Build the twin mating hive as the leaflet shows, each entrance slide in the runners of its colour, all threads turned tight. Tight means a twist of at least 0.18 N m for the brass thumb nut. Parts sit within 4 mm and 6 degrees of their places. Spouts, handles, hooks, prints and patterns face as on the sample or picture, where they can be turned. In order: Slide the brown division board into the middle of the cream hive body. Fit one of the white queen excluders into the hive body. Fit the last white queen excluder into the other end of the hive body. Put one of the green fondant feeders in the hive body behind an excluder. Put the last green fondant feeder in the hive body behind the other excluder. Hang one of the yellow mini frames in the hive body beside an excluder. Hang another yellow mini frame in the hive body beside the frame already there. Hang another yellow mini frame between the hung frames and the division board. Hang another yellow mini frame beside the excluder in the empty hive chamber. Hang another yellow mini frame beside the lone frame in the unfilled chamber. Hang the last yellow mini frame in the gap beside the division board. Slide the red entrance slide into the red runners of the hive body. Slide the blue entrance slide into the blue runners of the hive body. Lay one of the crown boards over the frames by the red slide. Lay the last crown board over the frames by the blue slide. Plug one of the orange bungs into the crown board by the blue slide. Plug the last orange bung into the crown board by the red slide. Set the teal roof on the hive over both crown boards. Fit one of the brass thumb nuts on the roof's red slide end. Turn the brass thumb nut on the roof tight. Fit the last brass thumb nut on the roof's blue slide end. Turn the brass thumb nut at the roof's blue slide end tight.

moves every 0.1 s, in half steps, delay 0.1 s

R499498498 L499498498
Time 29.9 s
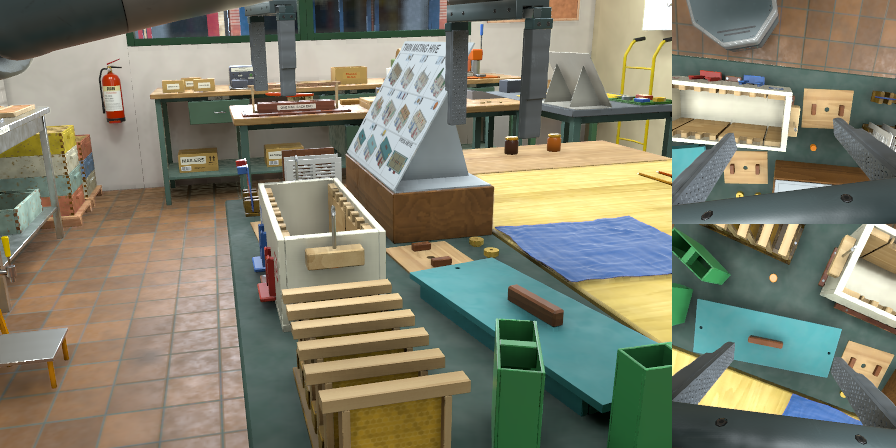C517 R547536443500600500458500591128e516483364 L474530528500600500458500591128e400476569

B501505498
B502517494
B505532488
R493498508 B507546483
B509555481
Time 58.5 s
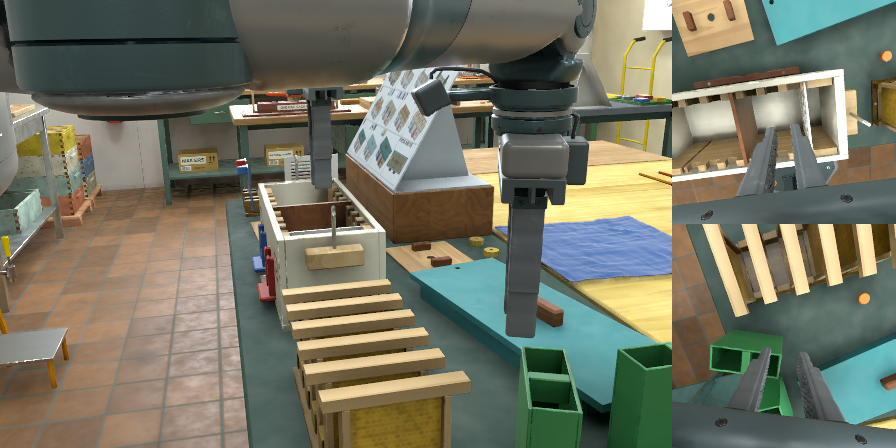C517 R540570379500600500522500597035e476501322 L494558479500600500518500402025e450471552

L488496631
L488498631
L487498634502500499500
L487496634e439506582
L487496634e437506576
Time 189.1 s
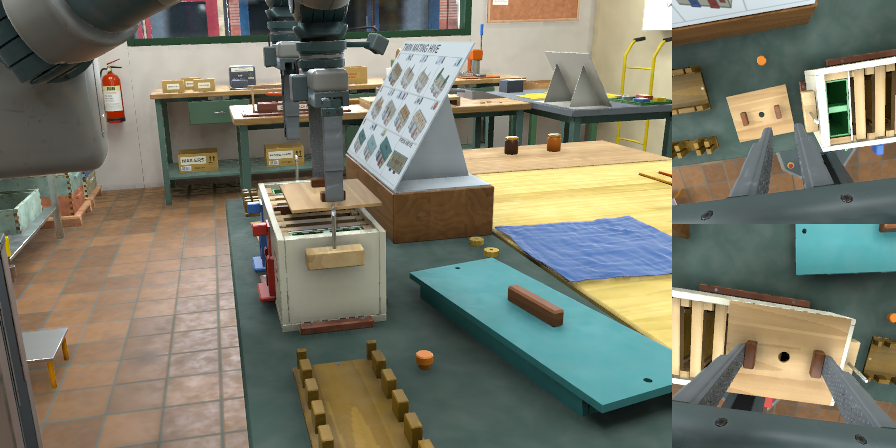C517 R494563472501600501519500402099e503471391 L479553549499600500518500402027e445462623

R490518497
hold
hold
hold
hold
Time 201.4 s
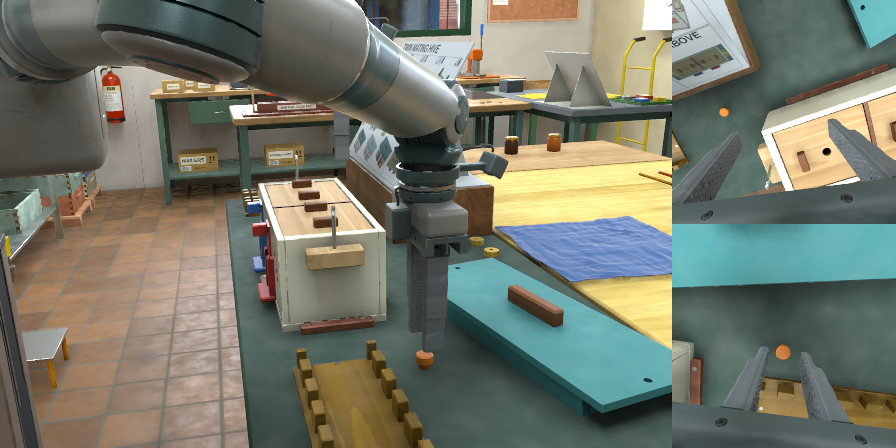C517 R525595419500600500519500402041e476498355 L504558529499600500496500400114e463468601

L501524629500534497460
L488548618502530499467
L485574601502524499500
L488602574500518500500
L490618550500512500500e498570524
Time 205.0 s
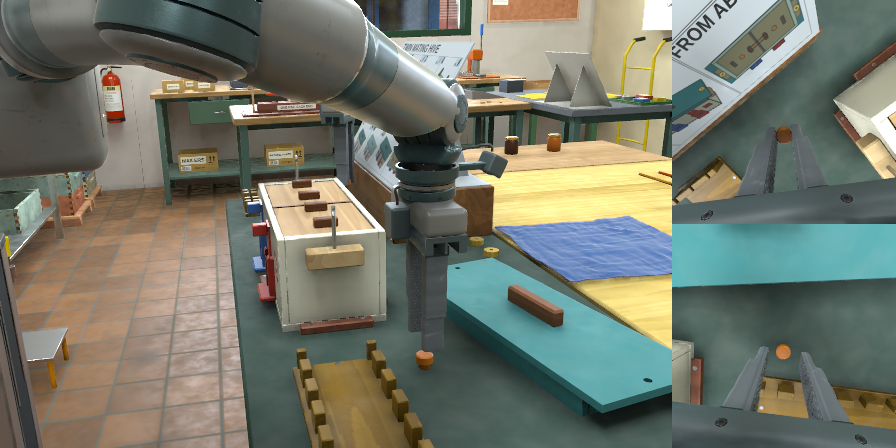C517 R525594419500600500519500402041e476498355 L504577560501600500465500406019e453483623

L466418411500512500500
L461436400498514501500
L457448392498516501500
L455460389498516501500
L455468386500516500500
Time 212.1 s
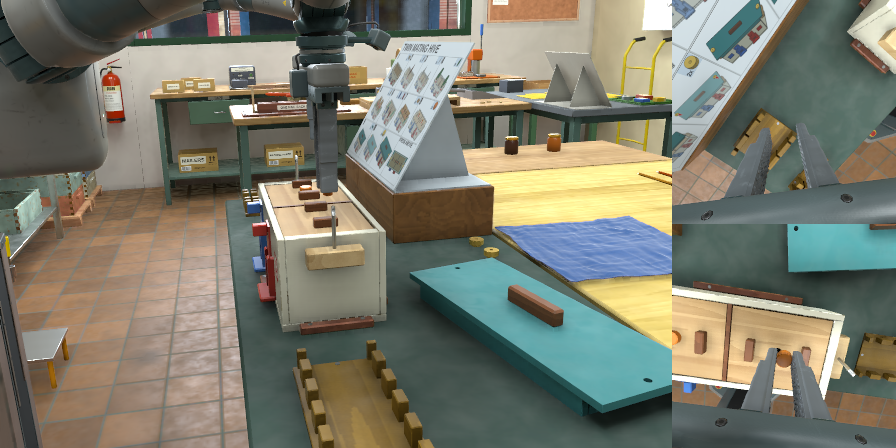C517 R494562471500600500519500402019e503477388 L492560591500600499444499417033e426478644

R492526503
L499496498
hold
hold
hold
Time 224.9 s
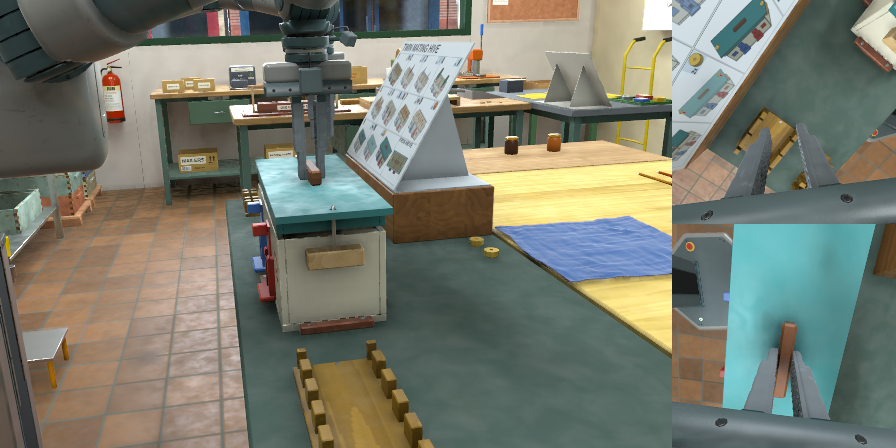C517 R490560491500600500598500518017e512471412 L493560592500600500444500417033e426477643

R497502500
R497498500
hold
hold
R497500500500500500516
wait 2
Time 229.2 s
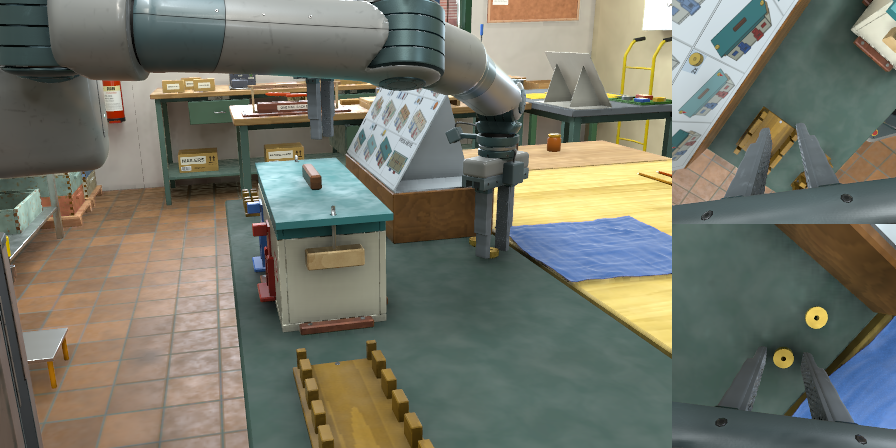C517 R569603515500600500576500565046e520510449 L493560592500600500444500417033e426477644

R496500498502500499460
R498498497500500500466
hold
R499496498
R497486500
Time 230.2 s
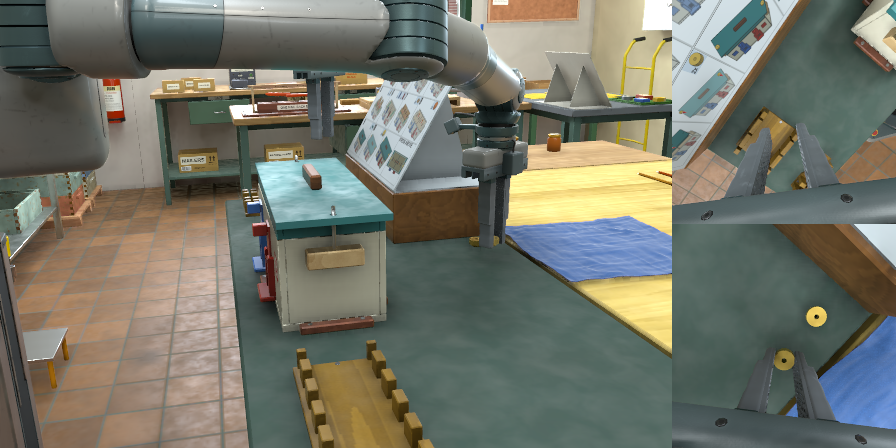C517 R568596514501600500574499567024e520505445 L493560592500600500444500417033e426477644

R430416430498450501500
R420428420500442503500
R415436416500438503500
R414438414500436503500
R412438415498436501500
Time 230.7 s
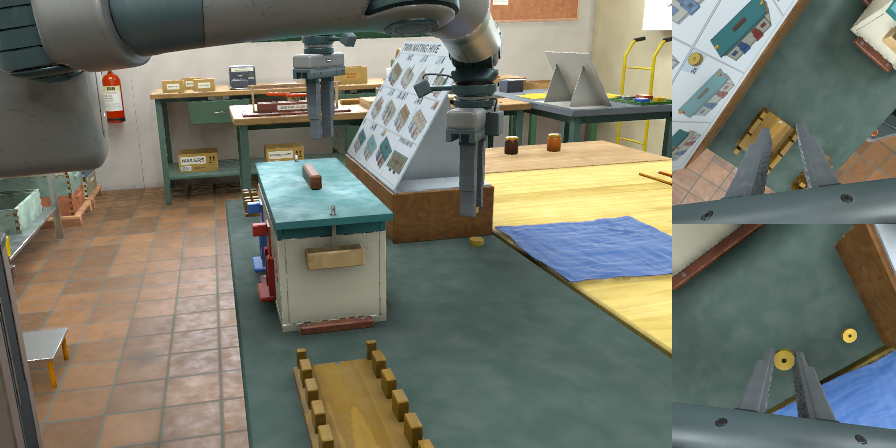C517 R554578500501600500546499589024e518492424 L493560592500600500444500417033e426477644

R412438415498436501500e469464404
R412438415498436501500
R412438415500436503500
R414440414500436503500
R414440414500436503500
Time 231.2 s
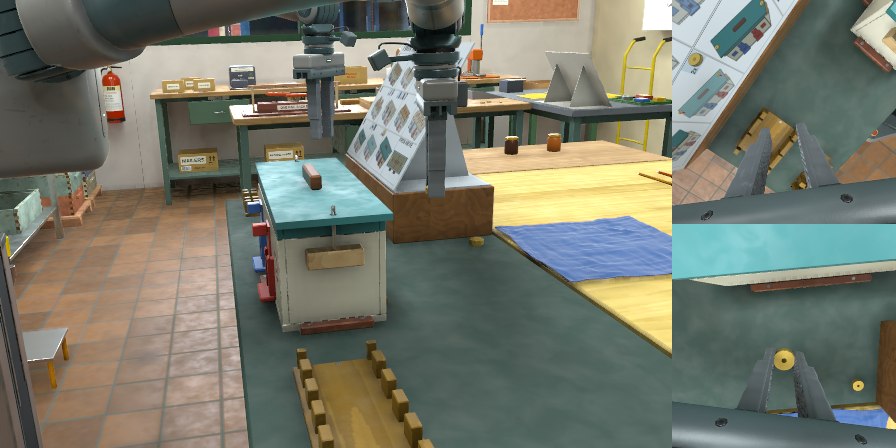C517 R536565482501600501500499600024e511484401 L493560591500600500444500417033e426478644

R413440413497436502500
R412438415498436501500e445484416
R412440415498434501500e442486418
R412444415498434501500e438494416
R410454412498432501500e435504419
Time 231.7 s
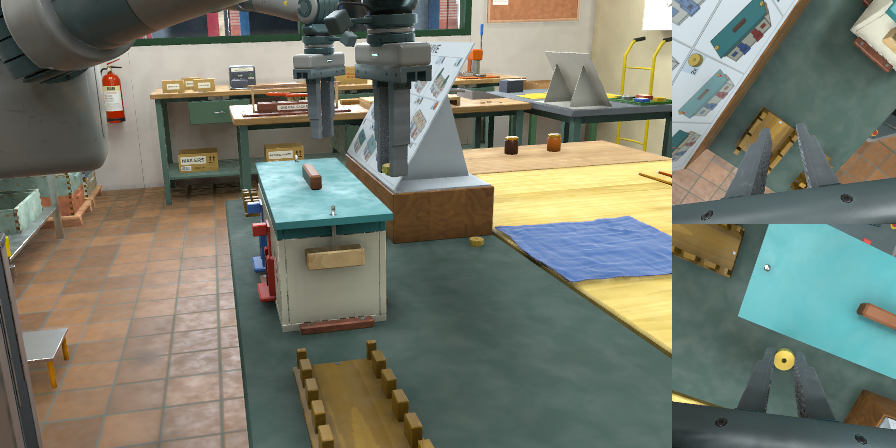C517 R516551462501600501450500587024e496481377 L493560591500600500444500417033e426478644

R411472414498434501500
R422508426498444501500
R437542442497456502500
R462556466497474502500
R482548486
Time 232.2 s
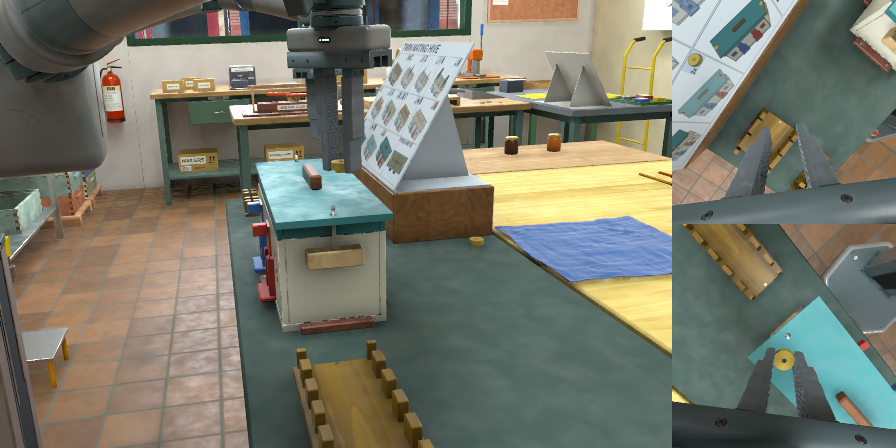C517 R500550447501600500420500561024e485485364 L492560591500600500444500417033e426478644

R495528496500496500500 L498500501
hold
hold
hold
hold
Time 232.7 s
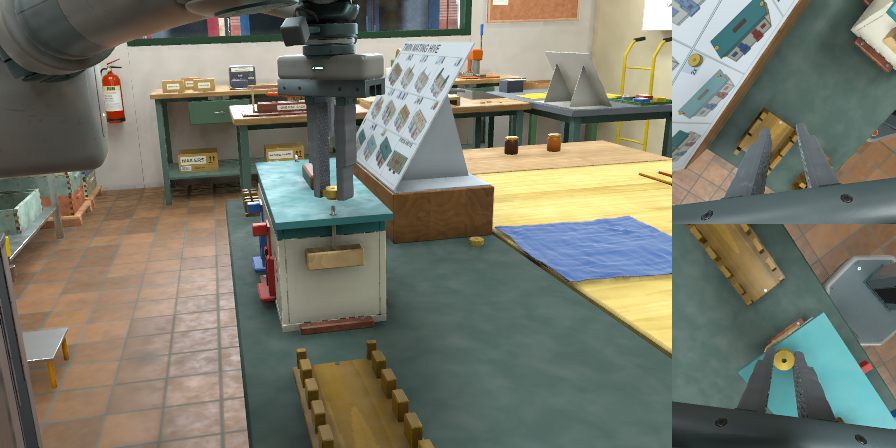C517 R498556445500600500417500556024e484489362 L493560591500600500444500417033e427478644

R498504504
R498510507503500500500
R498516507
R498518504
R497516502
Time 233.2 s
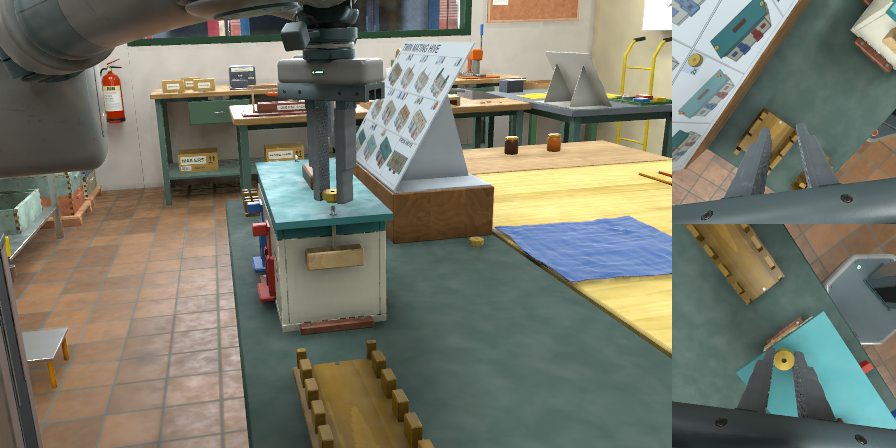C517 R499558446500600501417499556024e484490362 L493560591500600500444500417033e427478644

R496514501
R497510500
hold
hold
hold
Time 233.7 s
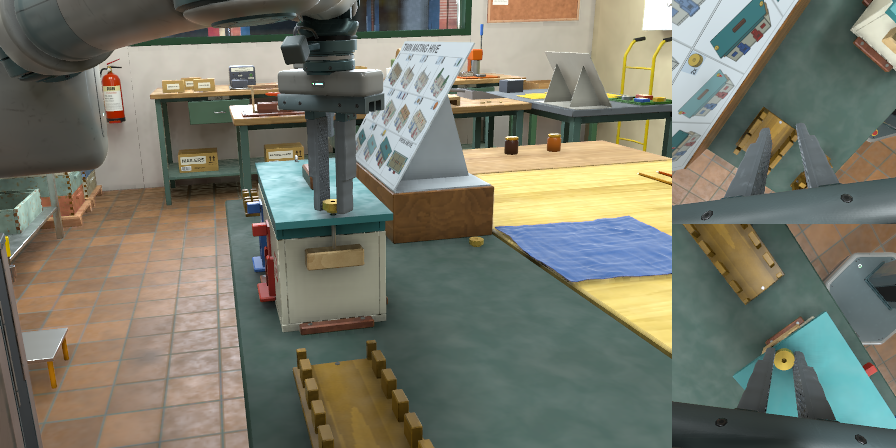C517 R498561446500600501417500556024e484491362 L493560591500600500444500417033e427478644

R498500501500544500500e504492505
R498500501500588500500
R498500501500622500500
R497500500500630500500
R497500500500632500500e504496505
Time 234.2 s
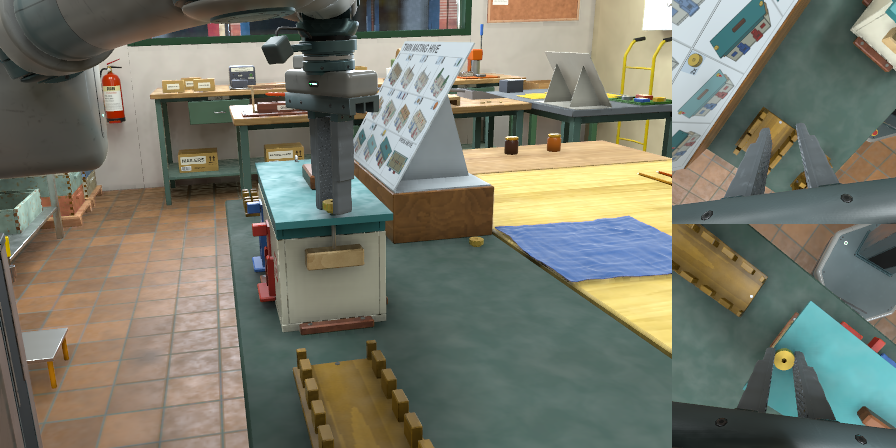C517 R498561446500600501445500584024e484490362 L493560591500600500444500417033e427478644

R497500502500632500500
R497500502500632500500
R497500502500632500500e506498505
R497500502500634500500
R497500502500634500500e506494508
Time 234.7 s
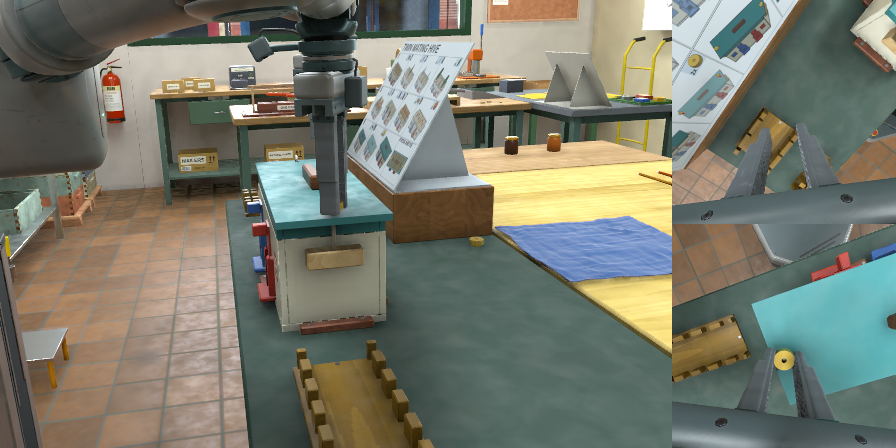C517 R499561445501600500547500588024e484489362 L493560591500600500444500417033e427478644

R497500502500634500500
R498500504500632500500
R498500504500632500500e505498504
R498500504502634499500
R498500504502634499500e502492506
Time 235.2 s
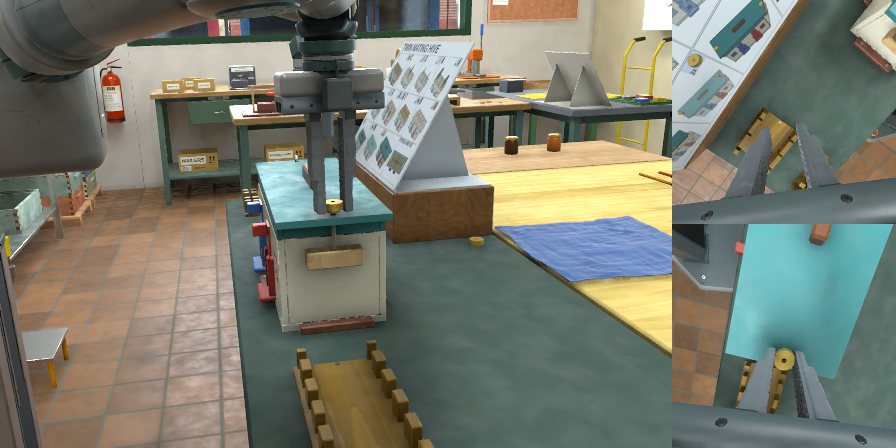C517 R498561445500600499598500519024e485489363 L493560591500600500444500417033e427478643

R499500506502634499500
R499500506502632499500
R499500506502632499500
R501500504502632499500e500496500
R500500503502634499500
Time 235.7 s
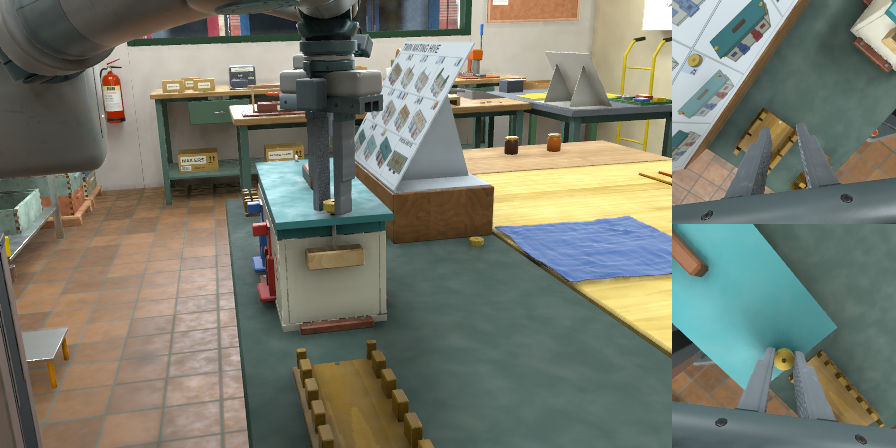C517 R498561445499600499563500422024e485488363 L493560591500600500444500417033e427478643

R500500503500634500500
R500500503499634498500
R500500503499634498500e504494505
R500500503499634498500
R501500502500632500500
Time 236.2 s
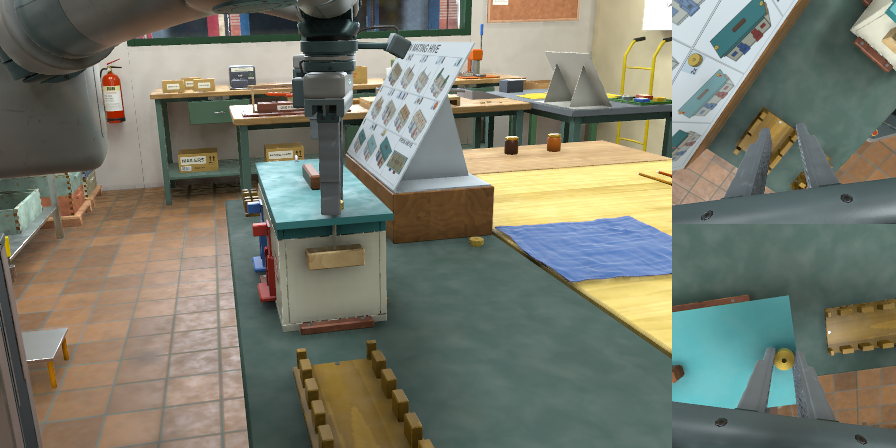C517 R498561446499600500480500402024e484488362 L493560591500600500444500417033e427478644

R501500502500632500500
R500500500500632500500e500498500
R500500500499626498500
R500500500499590498500
hold
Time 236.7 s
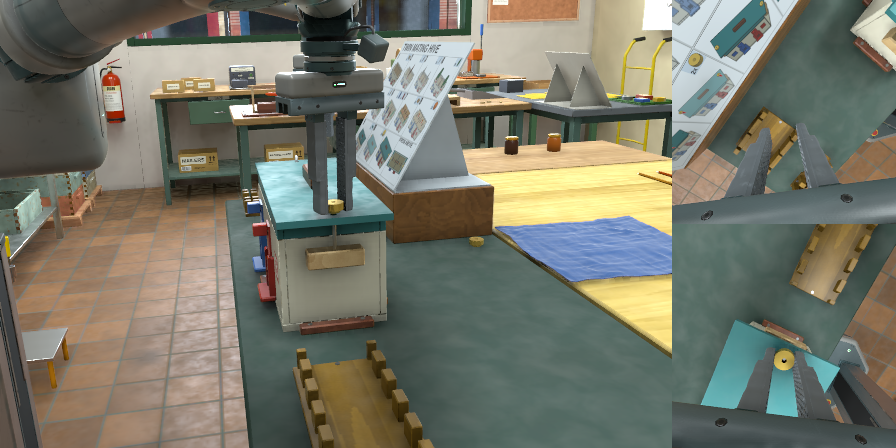C517 R498561446499600501405500470024e484487362 L493560591500600500444500417033e427478644

R497500500500514500500
hold
hold
R497502500500500500510
hold
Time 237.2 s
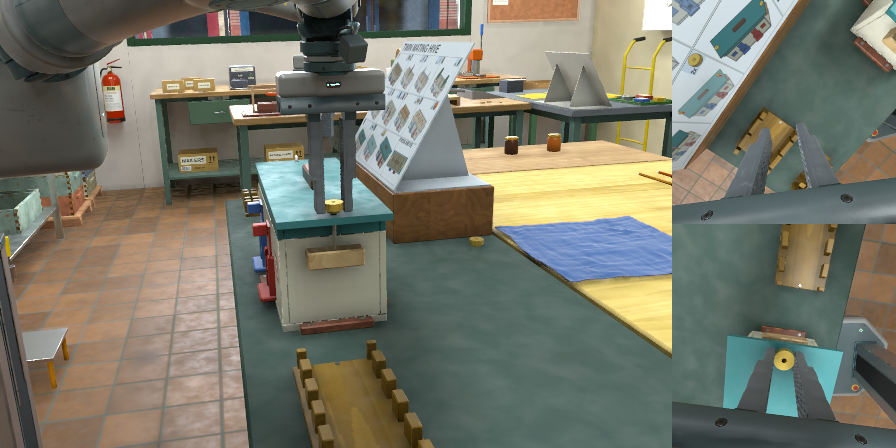C517 R498561446500600501402500482024e484487362 L493560591500600500444500417033e427478644

hold
hold
R497496500500492500500
R498496501500454500500
R498496501500410500500e505494506
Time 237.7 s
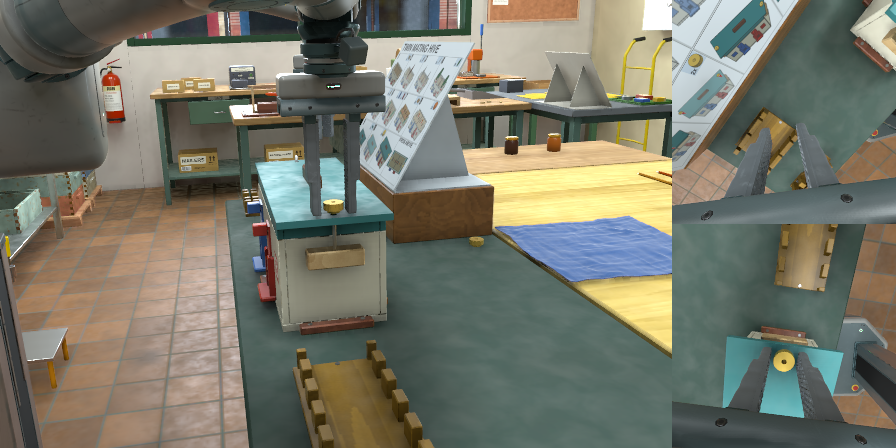C517 R498562446499600501402500481034e484488362 L493560591500600500444500417033e427478644

R498498501500376500500
R497498500500364500500
R497498500500362500500e505500504
R497498500502362499500
R497498500502362499500
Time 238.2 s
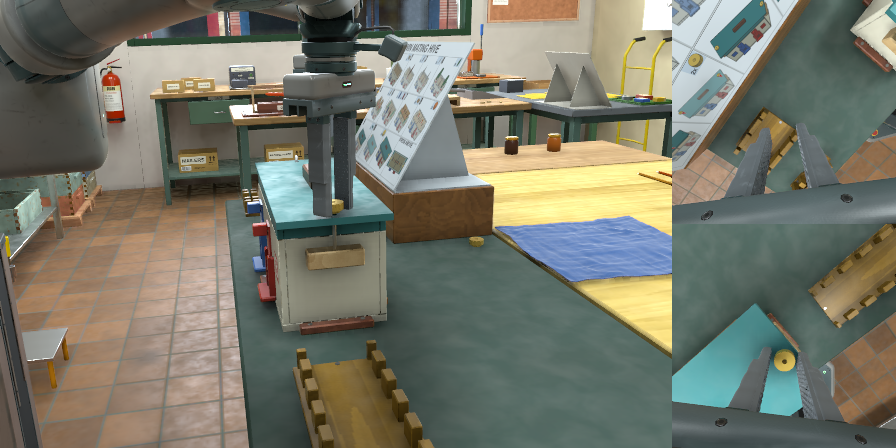C517 R498561446499600500447499415034e484488362 L493560591500600500444500417033e426478644

R497498500502362499500e502500503
R497498500500362500500
R498496501500362500500
R498498501500362500500
R498498501500362500500e504498502
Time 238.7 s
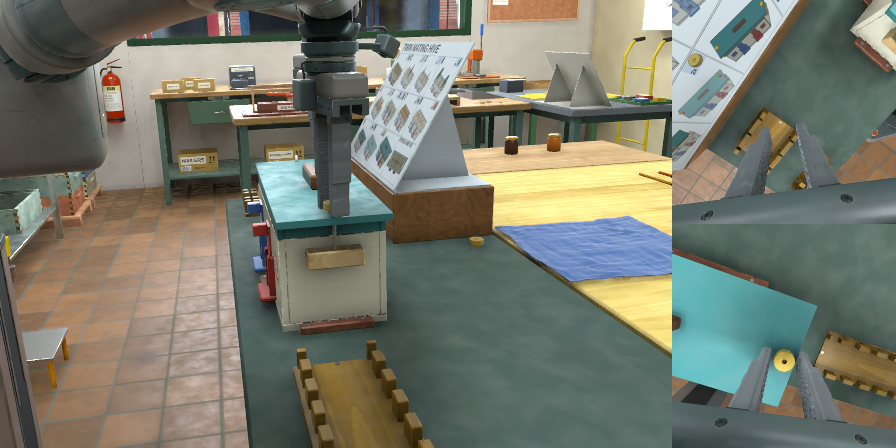C517 R498561446499600500546500411034e485488363 L493560591500600500444500417033e427478644

R497498500500360500500
R497496500502360499500
R497496500500362500500
R497498500500362500500e502500503
R498498501500362500500
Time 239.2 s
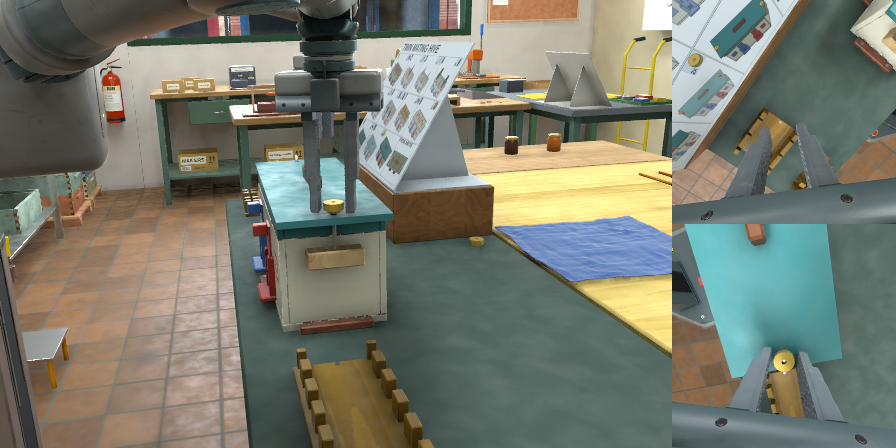C517 R498561446500600499600500504034e485489363 L493560591500600500444500417033e427478644

R498498501500362500500
R498498501500362500500
R497498500500362500500e501500502
R497498500500362500500
R498496501500362500500
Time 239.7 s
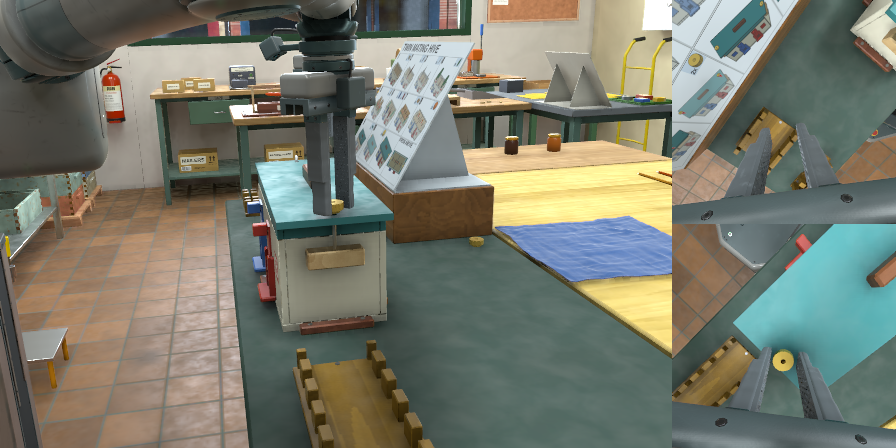C517 R498561446501600500557500582034e485489362 L493560591500600500444500417033e426478644

R497498502500362500500
R497498502500360500500e502502499
R497498500500360500500
R497498500500362500500
R497498500500362500500e502500503
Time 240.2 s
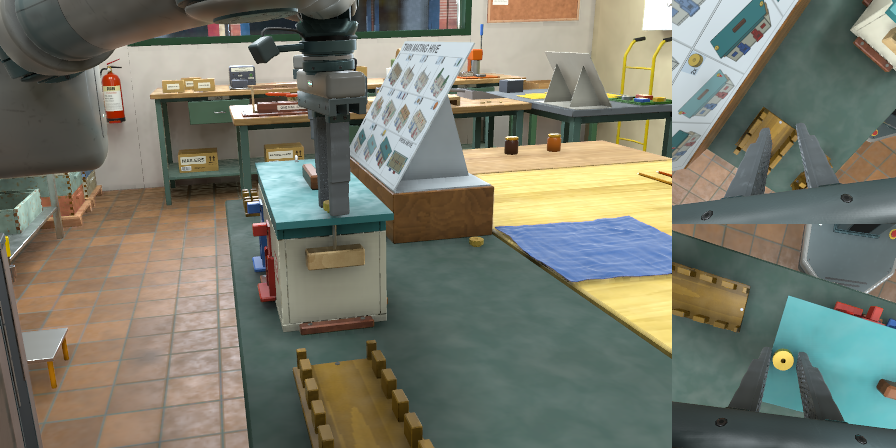C517 R498561446501600501458500591034e484490362 L493560591500600500444500417033e427478644

R498498501500370500500
R498496501500406500500
hold
hold
R497500500500498500466
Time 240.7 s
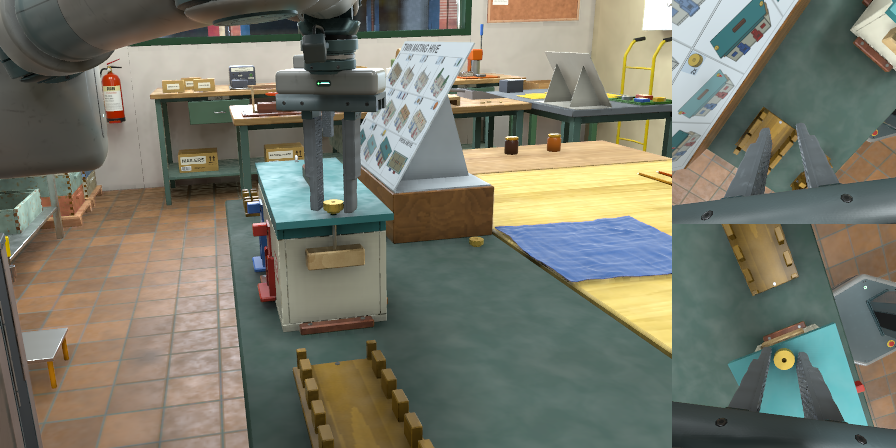C517 R498561446500600501405499531034e484490362 L493560591500600500444500417033e427478644

hold
hold
hold
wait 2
R497498500499546498500
R497500500499592498500e503496500
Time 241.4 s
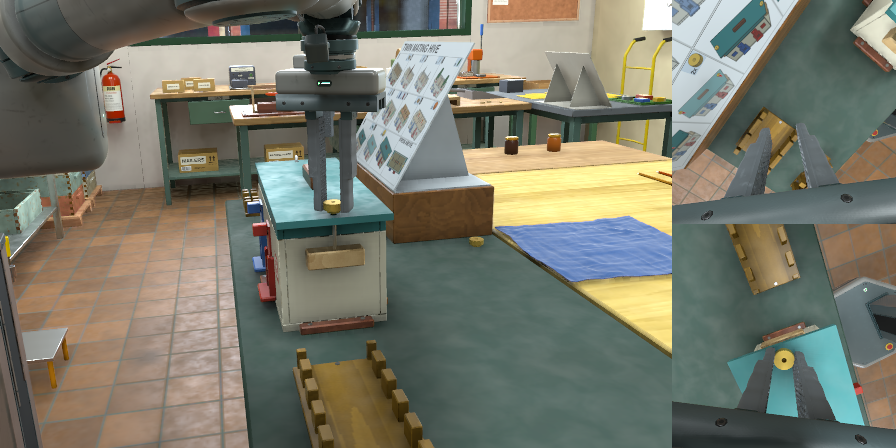C517 R498561446500600501405499531024e484490362 L493560591500600500444500417033e427478644

R497500500500628500500
R497500500500636500500
R497500500500638500500e504496505
R496500501500638500500
R496500501500638500500
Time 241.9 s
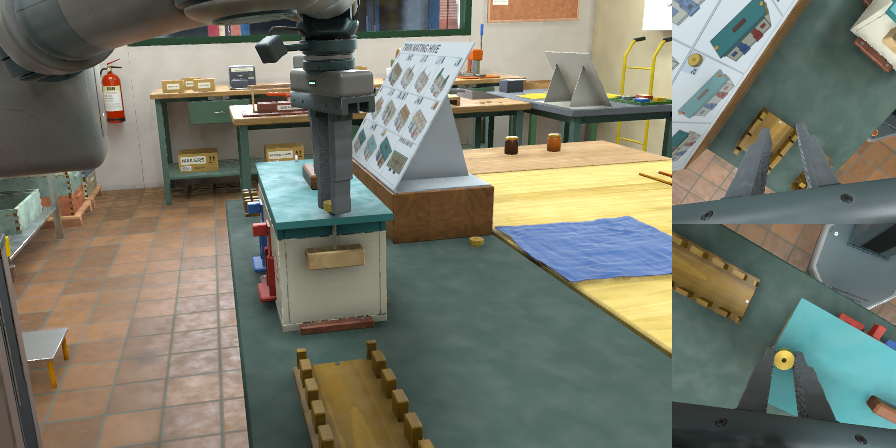C517 R499561446501600500458500591024e484490362 L493560591500600500444500417033e427478644

R496500501500638500500e505496506
R496500501500638500500
R497500502500640500500
R497500502500640500500e505494504
R497500502500638500500
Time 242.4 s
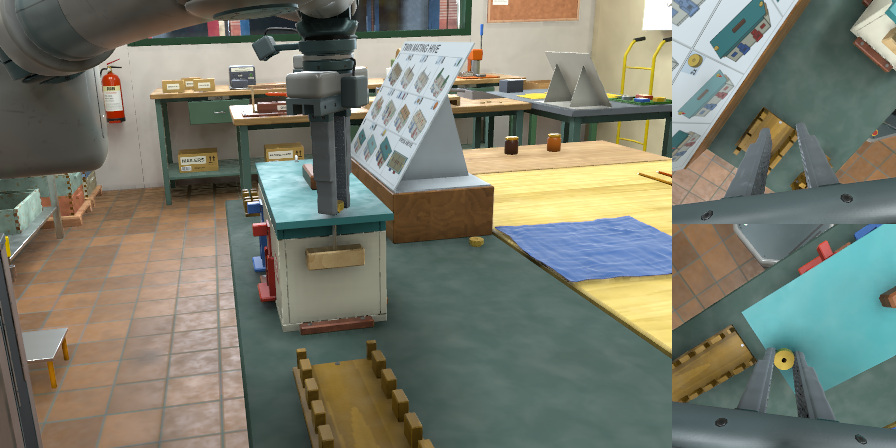C517 R499561446501600500557500582024e484489362 L493560591500600500444500417033e427478643

R497500502500638500500
R497500502500638500500e505494506
R497500502500640500500
R497500502502640499500
R498502504502638499500
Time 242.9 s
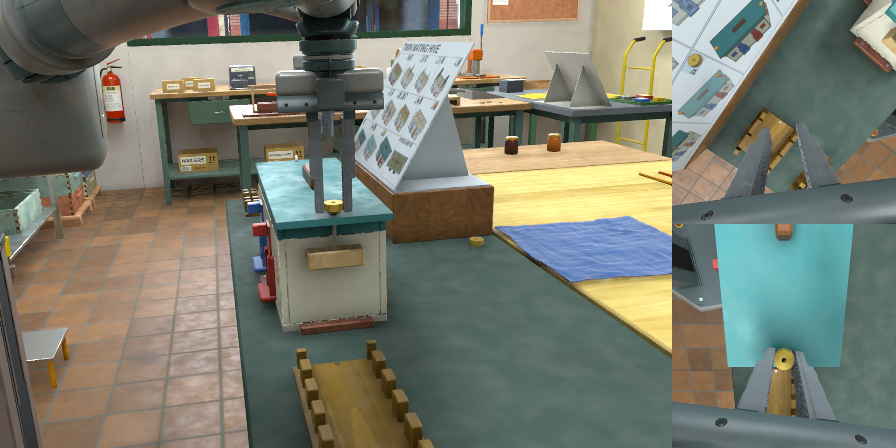C517 R498561445500600499598500483024e485488363 L493560591500600500444500417033e427478643

R498502504502638499500e502498503
R498502504500638500500
R498502504500640500500
R500502503500638500500e502498503
R500502503502638499500
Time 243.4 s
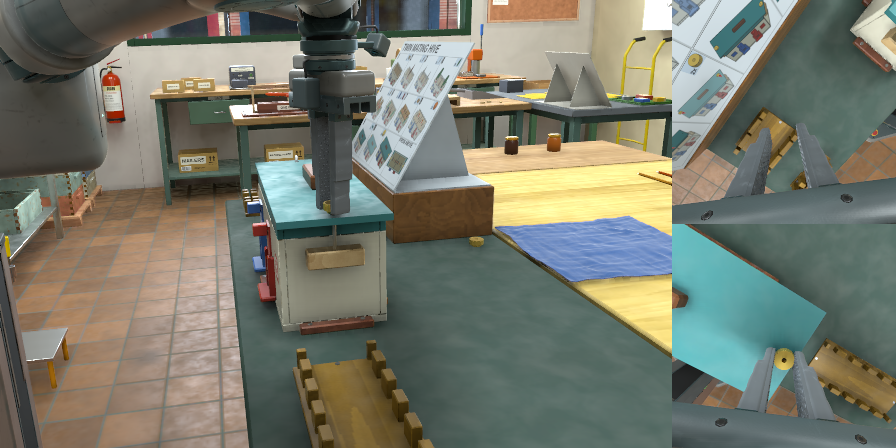C517 R498561446499600499535500406024e485488363 L493560591500600500444500417033e427478644

R500502503499638498500
R500502503499640498500e502496499
R498502501500640500500
R498502501500638500500
R498502501500638500500e500498500
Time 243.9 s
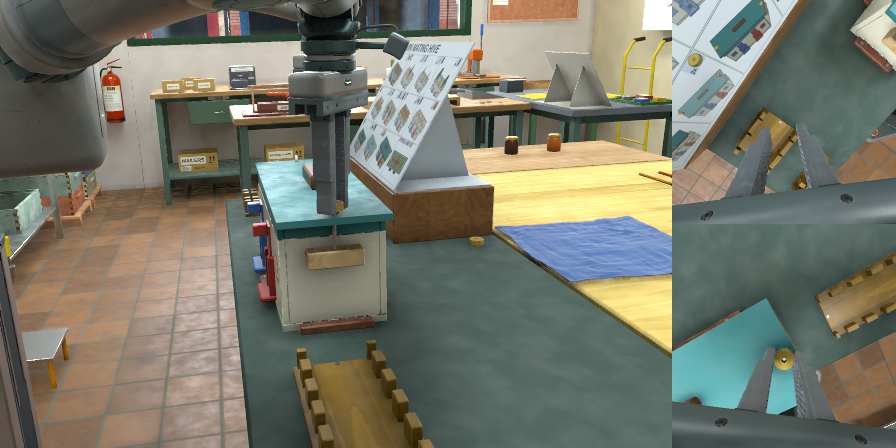C517 R498561446499600500438500422024e484488362 L493560591500600500444500417033e427478644

R498502501500630500500
R498502501500594500500
hold
R498502501500516500500
hold
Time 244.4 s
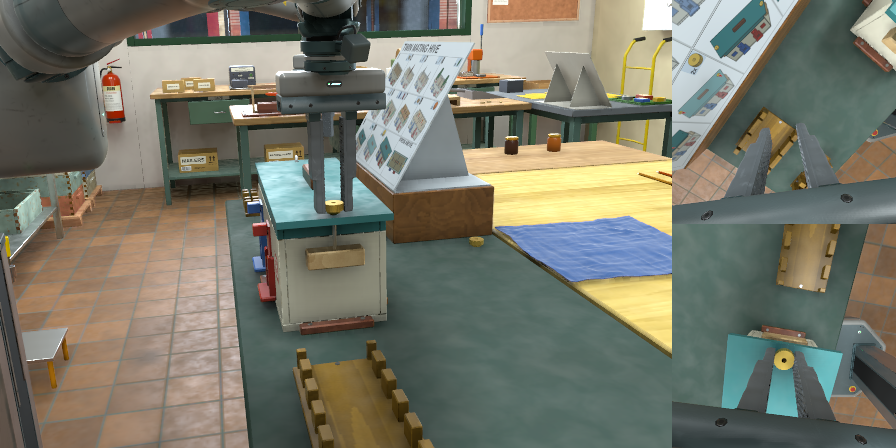C517 R498561446499600501402500481024e484487362 L493560591500600500444500417033e427478644

hold
R497502500500498500510
hold
hold
hold
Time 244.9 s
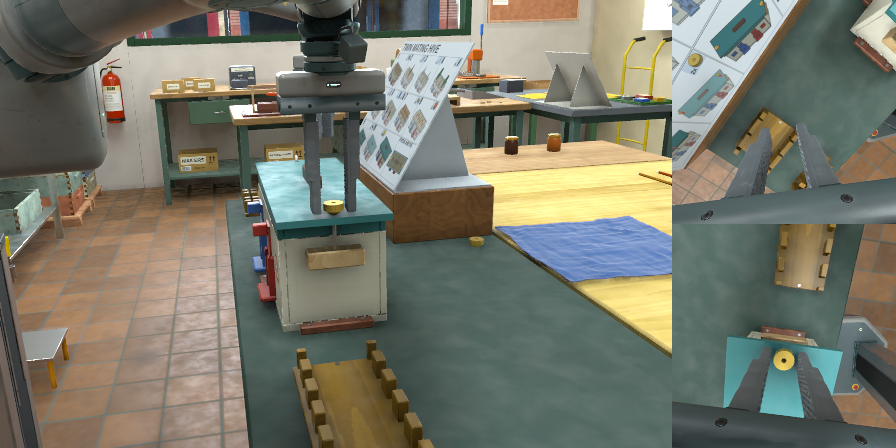C517 R498561446499600501402499483034e484487362 L493560591500600500444500417033e427478644

R498498501500492500500
R498498501500454500500
R498498501500410500500e506494508
R497498500500376500500
R497496500502366499500
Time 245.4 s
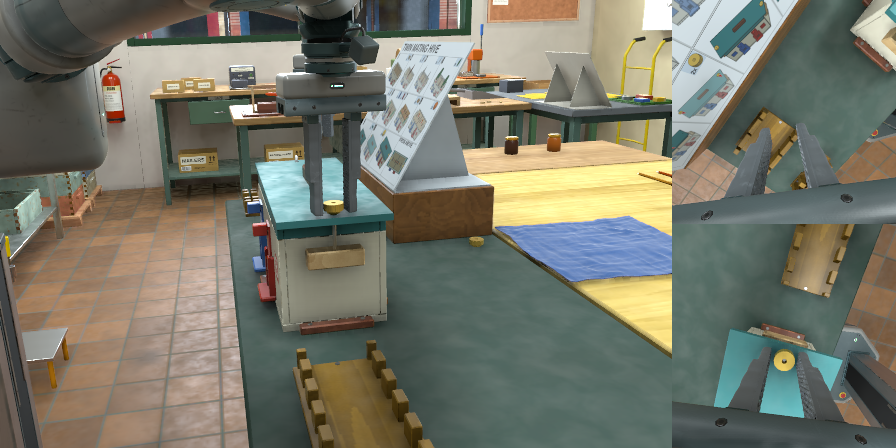C517 R498562446499600500412499452034e484487362 L493560591500600500444500417033e427478644

R497496500502362499500
R497498500502362499500e504500505
R497498500499360498500
R498498501499362498500
R498498501500362500500
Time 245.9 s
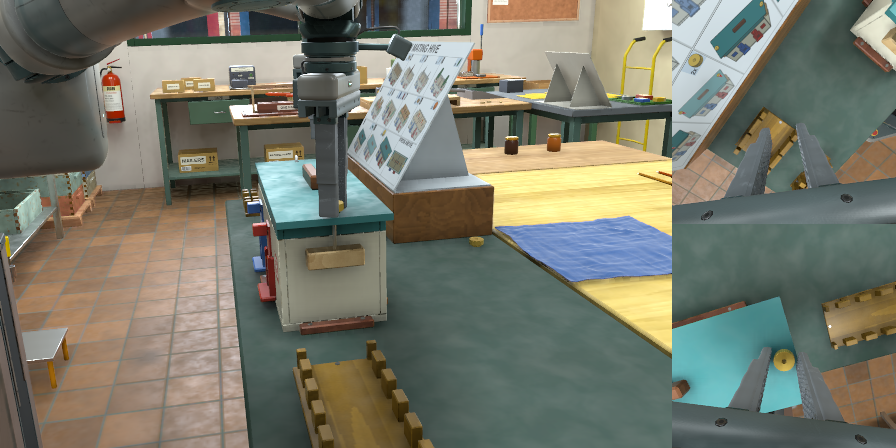C517 R498561446499600500485500401034e484487362 L493560591500600500444500417033e427478644

R498498501500362500500e504502502
R497498500500362500500
R497498500500360500500
R497498500500360500500e502498503
R497498500500362500500
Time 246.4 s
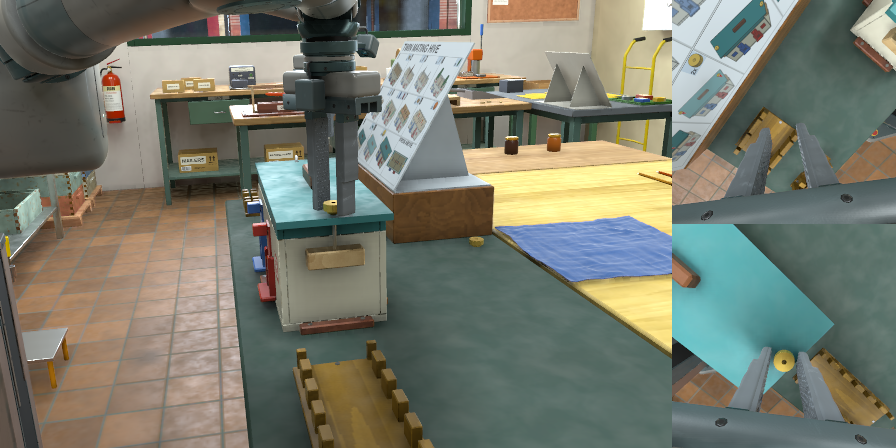C517 R498561446500600499577499437034e485488363 L493560591500600500444500417033e427478644

R498496501500362500500
R497496500500362500500
R498498501501362502500e501502502
R498498501501362502500
R498498501500362500500
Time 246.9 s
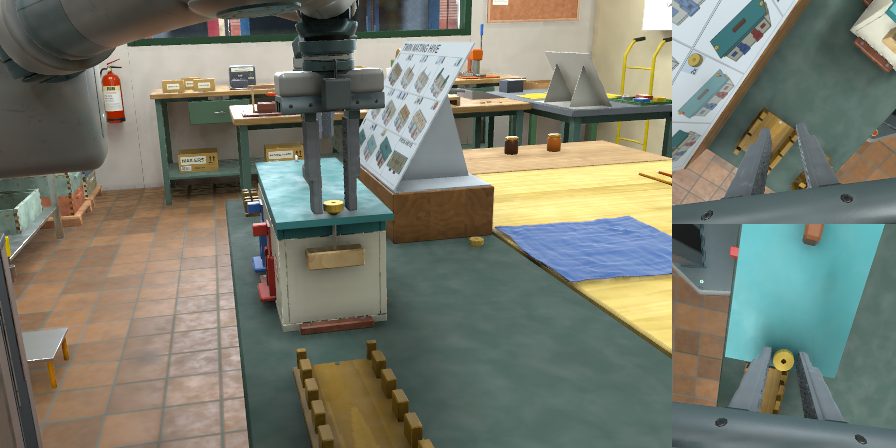C517 R498561446500600500590500544034e485489362 L493560591500600500444500417033e427478644

R497496500500360500500e501500502
R496498501500360500500
R496498501500362500500
R498498501500362500500e503504500
R497498500500362500500
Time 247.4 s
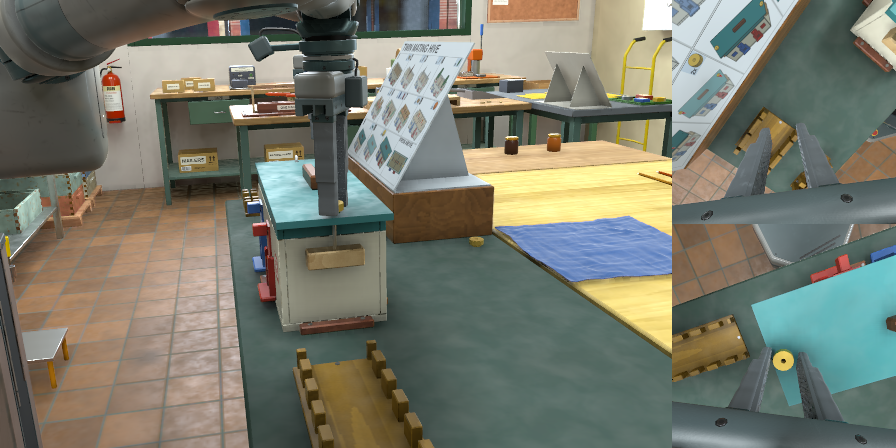C517 R498561446500600500518500598034e484489362 L493560591500600500444500417033e426478644

R498498501500362500500e503500500
R497498500500362500500
R498498501500360500500
R498496501500368500500e504500502
R496498501500406500500
